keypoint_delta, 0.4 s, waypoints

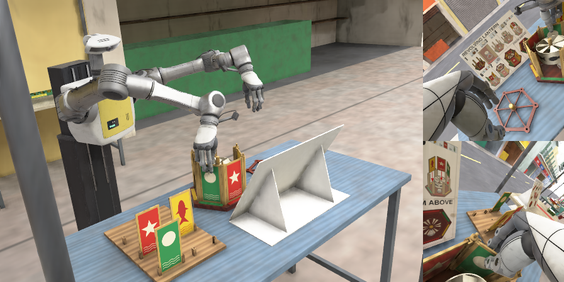R -47 572 1229, -1 100 -6, -35 -6 -94, 3, tips 17 39 134, 26 58 136, 8 58 135, -11 42 66. L 142 476 1614, 0 100 0, -47 0 88, 40, tips 14 -23 134, 26 -78 135, 7 -79 135, -11 -43 71. Base. Camera 728, -2 36 93, 100 7 0

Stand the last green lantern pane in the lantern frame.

R499469498506502519493499482t499490500i500513500m500512500r500501504 L500500500498500504502500496t500501500i500500500m500500500r500500500
